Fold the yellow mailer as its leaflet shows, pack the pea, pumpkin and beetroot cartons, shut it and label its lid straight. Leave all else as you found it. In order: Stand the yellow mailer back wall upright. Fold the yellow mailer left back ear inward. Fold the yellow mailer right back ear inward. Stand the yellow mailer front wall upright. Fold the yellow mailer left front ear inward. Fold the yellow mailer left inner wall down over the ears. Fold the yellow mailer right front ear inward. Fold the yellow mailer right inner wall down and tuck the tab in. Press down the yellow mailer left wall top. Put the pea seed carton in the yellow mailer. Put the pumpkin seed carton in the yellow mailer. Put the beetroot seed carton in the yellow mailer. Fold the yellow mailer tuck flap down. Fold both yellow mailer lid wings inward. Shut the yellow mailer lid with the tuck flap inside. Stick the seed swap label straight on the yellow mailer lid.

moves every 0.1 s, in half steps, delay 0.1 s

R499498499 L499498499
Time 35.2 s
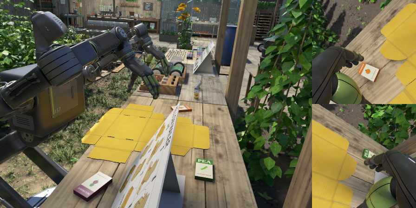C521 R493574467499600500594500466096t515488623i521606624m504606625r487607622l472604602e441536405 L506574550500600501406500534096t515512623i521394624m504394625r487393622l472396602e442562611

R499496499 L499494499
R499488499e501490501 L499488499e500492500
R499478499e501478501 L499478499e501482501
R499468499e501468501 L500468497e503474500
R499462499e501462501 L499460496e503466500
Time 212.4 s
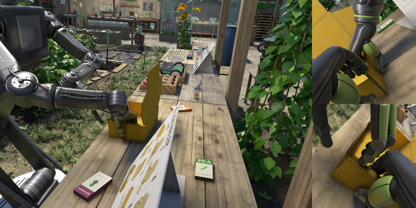C521 R473621470501600508515492598005t515534624i521554626m504554625r487552622l472552609e401563431 L457608476540591489412542523046t515484624i521422625m504424625r487423622l473421609e420568563

Rt501511497i500493498m499500500r501496498 Li500511500
Rt500510497i500494498
Rt500509497m500501500l501498499 Li501512499
Rt500508498i499494498r500496498 L501532507i501512499
Ri499495498r500497498 L501536507
Rt500508498m500498499l500499500 L500540506
L500542506
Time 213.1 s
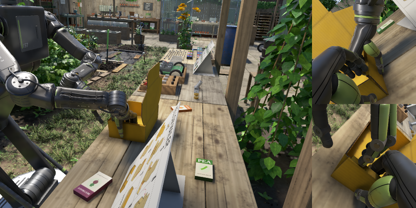C521 R473621470501600508516492598006t515534625i521554626m504555625r487552622l472552610e401563431 L457608476541591488412542523046t515484624i521422626m504424625r487423622l473421609e420568563

Rt500507498 L501542507i500512499
Rl501498499 L503544506
Rm500499500 Li500513499
L503544509i500513499
Rr501498499 L503546509i500514499
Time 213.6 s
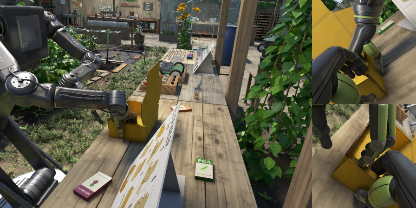C521 R473621470501600508516492598006t514533625i521554626m504554625r487552622l471551609e401563431 L457608475542590488413543522046t515484624i521422625m504424625r487423622l473421609e419568563

hold
hold
Li500515498
L504546507i500516498
hold
L504546507i500517498
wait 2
Li500517498
Li500518498
hold
Li500518499
L503544509
L503540509i500519498
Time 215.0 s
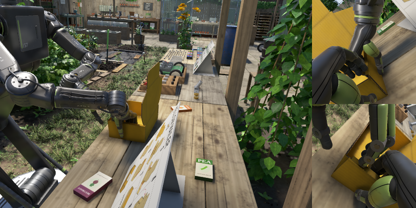C521 R473620470501600508516492598006t514533625i521554626m504554625r487552622l471551609e401563431 L457608475542590488413544522046t515484624i521422625m504424625r487423622l473421609e419569563

L504534507i500519498
L504528507
Rt501507498m500499499l502499500 L501526507i500519497
hold
Li499517497
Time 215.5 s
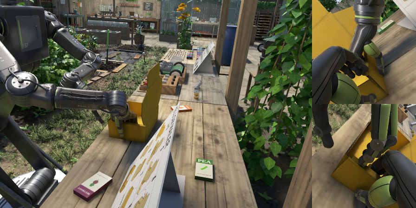C521 R473621470501600508516492598006t515533625i521554626m504554625r488552622l472552610e401563431 L457607476541591489412542523045t515484624i521424626m504424625r487423622l473421609e420568563

hold
Li499516497
Lt501489500i500510498
L498528507t500490501i500510499
Lt500490500
Lt501489500
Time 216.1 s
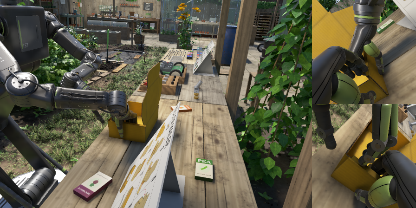C521 R473621470501600508516492598006t515533624i521554626m504554625r488552622l472552610e401563431 L457608476540591489412541523037t515475625i521423626m504424625r487423622l473421609e420568563

Lt502488499i500511499
Lt502488498i500507499
Lt502488498
hold
hold
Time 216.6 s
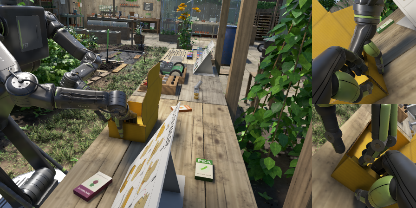C521 R473621470501600508516492598006t515533624i521554626m504554625r488552622l472552610e401563431 L457608476540591489412541523022t518460623i521422625m504424625r487423622l473421609e420568563

Lt500495498
Lt500493497
Lt499492497i500505500
Lt499491496
Lt498491496
hold
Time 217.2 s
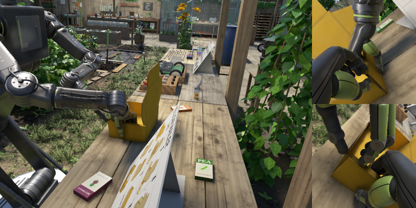C521 R473621470501600508516492598006t515533624i521554626m504554625r488552622l472552610e401563431 L456608476540591489412541523017t517454622i521420625m504424625r487423622l473421609e420568563

Rr500499499l500498499
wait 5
Lt502485492i500505500
Lt502483492
hold
Lt502491495
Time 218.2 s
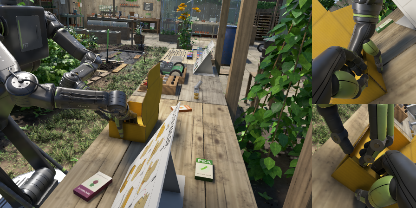C521 R473621470501600508516492598006t515533624i521554626m504554625r487553621l471551610e401563431 L456608476539591489412541523009t517444618i520418625m504424625r487423622l473421609e420568563

hold
Li500504500
hold
hold
hold
Rl502498499
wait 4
Rt501504499i500497499r500499500l501499500
Rt500501500i500499500m500499500r500499500l501500500
Rt500498500i500502500m500502500r500502500l500502500
Rt500496500i500504500m500504500r500505500l501502499
Rt500495500i500510500m500508500r499511501l499512501
Rt501497500i500511499r500508500l501514500
Rt501501500i500505499l501509500
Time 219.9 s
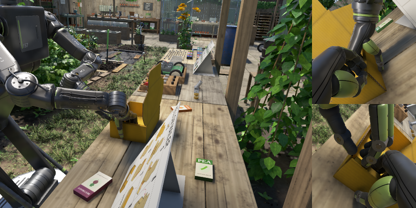C521 R473621469501600508516492598014t514530625i521559626m504558625r487558622l471556609e401563431 L457609476539591489412541523004t518438614i520415625m504424625r487423622l473421609e420568563

Ri500499499 Li500503501
Rt500503500 Li500503500
hold
Li500504500
L500498503500500500500
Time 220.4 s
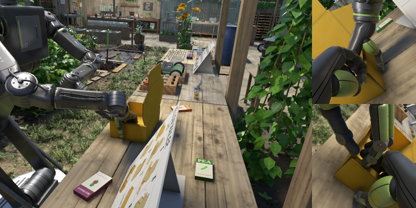C521 R473621469501600508516492598016t515531625i521562625m504562625r487563621l472565609e401563431 L457609475539591489412541523002t518437613i520415624m504424625r487423622l473421609e420568563

Li500502501
hold
L497500503
hold
L500504503i500501500
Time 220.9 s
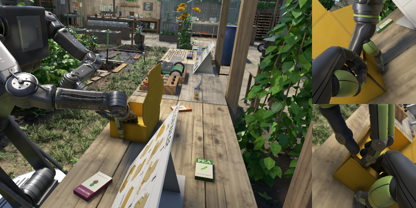C521 R474621470501600508516492598016t515531625i521562625m504562625r487563621l472565609e400563430 L457608475540591489412541523002t518437613i520416625m504424625r487423622l473421609e420568564

L501512504503498506500
L503520509504498507500
L503522509504498507500
hold
hold
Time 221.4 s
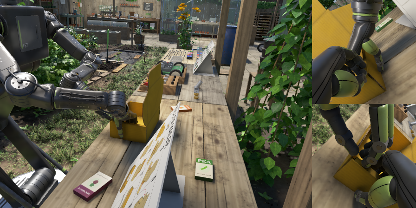C521 R473621470501600508516492598016t515531625i521562625m504562625r487563621l472565609e400563430 L456609475539592490411540523003t518436613i520414624m504424625r487423622l473421609e419569563

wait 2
Li500502500
hold
R503500500
Li500502501
R501500501
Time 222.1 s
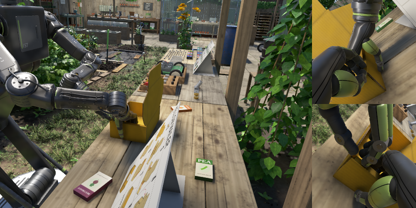C521 R474621469501600508516491598016t515531625i521562625m504562625r487563621l472565609e401563431 L456609475539591490411540523003t518436613i520414624m504424625r487423622l473421609e419569563

Li500501501
hold
Lt500503502m500501500r500501500
L500500508t497536511i501516501m500510500r500511500l500510500
L501474510501500504500
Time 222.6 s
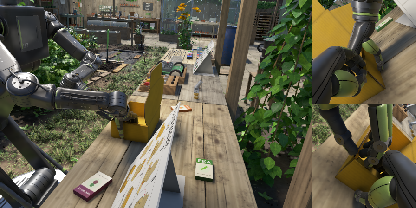C521 R474621469501600508516491598016t515531625i521562625m504562625r487563621l472565609e401563431 L457609476539592490411540523007t518439614i521410624m504424625r487423622l473421609e419569563

L507460519500506503500i500515501m500499500r500505500l500504500
L516462532501518504500t499511502i500512500r500502500l500503500e528470550
L523474545504528507500t500499500i500499500m500502500l500501500
L527482549505532509500t501484496i499504499m500509499r500501500
L531486550507534510500t500501500i500504500m500505500r500501500l500501500
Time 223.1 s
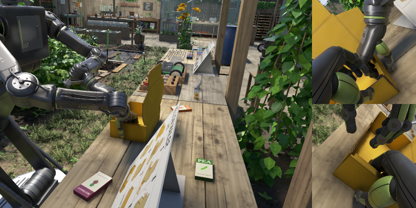C521 R474621469501600508516492598016t515531625i521562625m504562625r487563621l472565609e401563431 L461602483533594487414535537027t515470624i521427625m504429625r487433622l473430609e424563574

R499498501 L531486548507534510500i500504500m500502500
L528486548504534510500i500503500e516448570
L530486549504534510500t500496499m500502499
L530488543505534509500t501482495i500508498m501505499
L526494530507534507500t500497500i500501500m500501500
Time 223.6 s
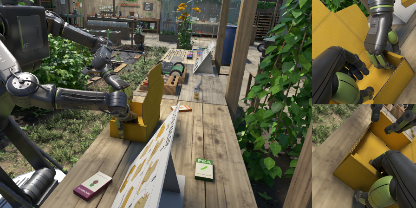C521 R474621469501600508516492598016t515531625i521562625m504562625r487563621l472565609e401563431 L470599497518597484430524567015t516465622i521434624m504435624r487433622l473431609e430548596

L524500516505534506500t499508502m500498501
L522504509507534504500
L522506506507534504500i500499501
L524504505507534504500
L525504506507534504500e508484476
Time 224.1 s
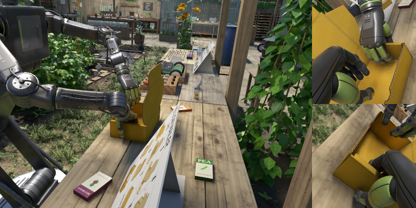C521 R474621469501600508516492598016t515531625i521562625m504562625r487563621l472565609e401563431 L476601500509599486451517586024t514472624i521433625m504434625r487433622l473431609e433537596

L522504506507534502500e501518477
L518508505506534503500e500538467
L520512503507536504500e498538455
L517538500508534503500e496542440
L514572495507528502500e490554422
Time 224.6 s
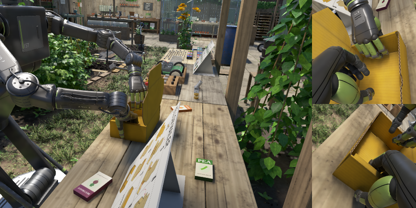C521 R474621470501600508516492598016t515531625i521562625m504562625r487563621l472565609e401563430 L483604501502600491480509598024t514472624i521433626m504434625r487433622l473431609e434540588

L507568493506518500500e488544432
L500532497501508499500e494520464
hold
hold
hold
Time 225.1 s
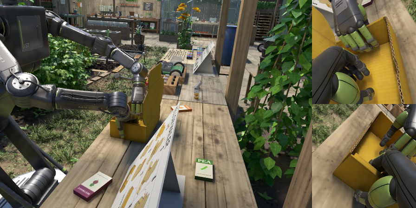C521 R474621469501600508516491598016t515531625i521562625m504562625r487563621l472565609e400563430 L484615500500600494491506599024t514472624i521433626m504434625r487433622l473431609e432548576

hold
R501464501
R506430500
R506414497 L497498503
R504422496
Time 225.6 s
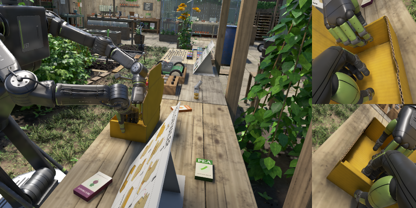C521 R475612469501600508516492598016t515531625i521562625m504562625r487563621l472565609e401561429 L485615500501600494491506599024t514472624i521433626m504434625r487433622l473431609e432548576

R499444487
R495470480
R493486484
R496494496
hold
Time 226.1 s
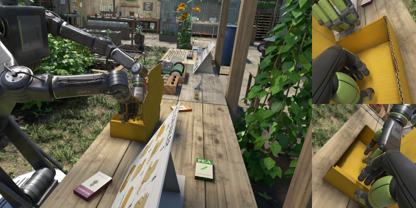C521 R475602465501600509516491598016t515531625i521562625m504563625r487563621l472565609e401556425 L485615500501600494491506599024t514472624i521433626m504434625r487433622l473431609e432548576

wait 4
R496496501
hold
hold
hold
R497504503
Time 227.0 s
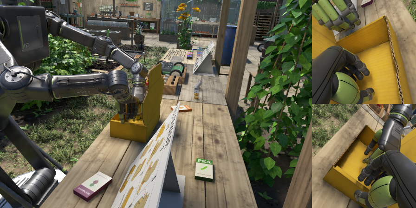C521 R475602466501600508516491598016t515531625i521562625m504563625r487563621l472565609e401557425 L485615500501600494491506599024t514472624i521433626m504434625r487433622l473431609e432548576

R497518503
R498526504
R498524504
R499524501
R497530500
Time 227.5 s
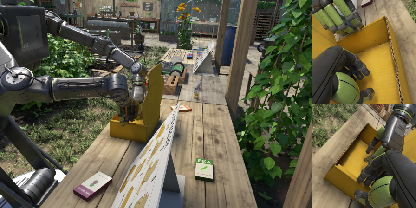C521 R475605466502600509516490598014t515531625i521560624m504561624r487563621l472565609e401558426 L484615500501600494491506599024t514472624i521433626m504434625r487433622l473431609e432548576

R497534497i500504502
R497536497m500504502
R496540496496500501500i500506503
Ri500507504m501505503
R496542496i500509504m500506504
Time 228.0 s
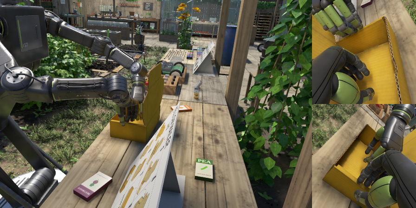C521 R475605467503599511516489598012t515531625i521558623m504559624r487563621l472565609e401558427 L484615500501600494491506599024t514472624i521433626m504434625r487433622l473431609e432548576

Ri500510504m500507504
Ri500511503
Ri500512503m500508503
Ri499513503m500508503
R497544497i499513504m500509504
Ri499512504
